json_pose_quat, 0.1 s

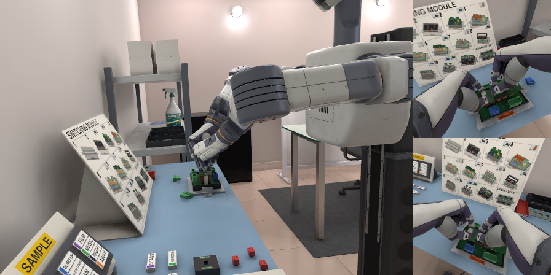R 469 -135 91, -8 50 -86, 100 2 -7, 0, tips 16 39 124, 17 50 125, 6 44 66, -10 42 59, -21 41 54. L 466 -102 77, 1 -45 -89, -100 0 -1, 0, tips 17 -37 124, 16 -58 126, 7 -45 63, -10 -43 56, -22 -42 51. Base. Camera 560 860 351, -11 -98 -18, -99 12 -6
{"right": {"position": [0.469, -0.135, 0.091], "rotation": [0.212, -0.681, -0.683, -0.157], "gripper": 0.000, "thumb": [0.016, 0.039, 0.124], "index": [0.017, 0.050, 0.125], "middle": [0.006, 0.044, 0.066], "ring": [-0.010, 0.042, 0.059], "little": [-0.021, 0.041, 0.054]}, "left": {"position": [0.466, -0.102, 0.077], "rotation": [0.158, 0.686, -0.690, 0.166], "gripper": 0.000, "thumb": [0.017, -0.037, 0.124], "index": [0.016, -0.058, 0.126], "middle": [0.007, -0.045, 0.063], "ring": [-0.010, -0.043, 0.056], "little": [-0.022, -0.042, 0.051]}, "base": [0.000, 0.000, 0.000]}

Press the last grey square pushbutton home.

{"right": {"position": [0.468, -0.135, 0.081], "rotation": [0.215, -0.683, -0.682, -0.149], "thumb": [0.016, 0.046, 0.122], "index": [0.018, 0.045, 0.123], "middle": [0.006, 0.044, 0.067], "ring": [-0.010, 0.042, 0.060], "little": [-0.021, 0.040, 0.054]}, "left": {"position": [0.467, -0.103, 0.066], "rotation": [0.159, 0.688, -0.689, 0.163], "thumb": [0.021, -0.073, 0.104], "index": [0.024, -0.019, 0.102], "ring": [-0.010, -0.043, 0.055], "little": [-0.021, -0.041, 0.051]}}
